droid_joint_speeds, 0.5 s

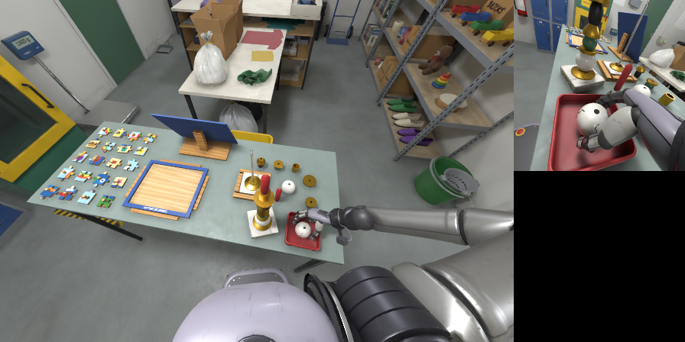R joints 140 76 -16 121 -2 -17 -86, 282 -192 32, -29 41 -86, 81 58 0, 62, tips 12 2 105, 20 77 105, 5 77 105, -8 36 48. Torso joints 819. Base. Head -5 57. Camera 120 -9 679, 55 -5 -83, -9 -100 0

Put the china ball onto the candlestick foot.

[0.61, -0.27, -0.41, 0.16, 0.27, -0.05, 0.07, 0.05, 0.001, -0.004, 0.000, 0.000, 0.003, 0.000, 0.000, 0.004, 0.000, 0.000, -0.003, 0.011, 0.000, 0.000, 0.000, 0.000, 0.00, 0.00]
